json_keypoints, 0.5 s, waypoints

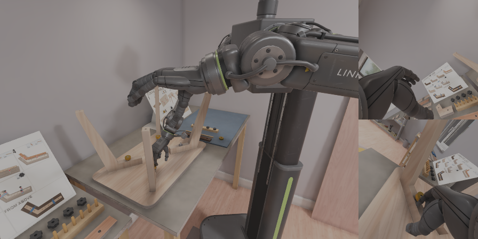R 436 -26 74, 0 0 -100, 80 60 0, 27, tips 12 10 105, 13 63 105, 5 37 62, -8 33 55, -18 33 50. L 417 383 479, 50 -15 -85, -81 26 -52, 67, tips 12 1 105, 17 -79 106, 3 -79 105, -11 -79 102, -23 -80 90. Base. Camera 394 726 605, -6 -92 -39, -100 7 -1
{"right": {"points": [435.3, -25.9, 193.6, 416.6, -40.6, 73.6, 454.5, -12.0, 73.6], "thumb": [12.3, 9.6, 104.7], "index": [13.4, 62.6, 105.1], "middle": [4.8, 36.8, 62.0], "ring": [-8.4, 33.3, 55.5], "little": [-18.3, 33.0, 50.1]}, "left": {"points": [357.6, 401.2, 581.0, 382.1, 394.1, 456.0, 452.7, 371.6, 501.2], "thumb": [12.3, 0.6, 104.6], "index": [17.5, -78.7, 105.8], "middle": [3.0, -78.9, 105.1], "ring": [-10.8, -78.8, 102.4], "little": [-23.0, -80.1, 89.8]}, "base": [0.0, 0.0, 0.000]}

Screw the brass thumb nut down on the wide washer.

{"right": {"points": [439.9, -27.9, 193.5, 419.8, -43.8, 73.5, 460.9, -12.7, 73.6], "thumb": [12.4, 9.5, 104.7], "index": [13.8, 71.9, 104.9], "middle": [4.7, 36.9, 62.2], "ring": [-8.1, 33.4, 55.8], "little": [-18.1, 33.0, 50.3]}, "left": {"points": [357.9, 401.8, 580.8, 382.4, 394.7, 455.8, 453.0, 372.2, 501.0], "thumb": [12.5, 1.0, 104.6], "index": [17.4, -79.1, 105.8], "ring": [-10.8, -78.8, 102.3], "little": [-23.1, -79.7, 89.9]}}
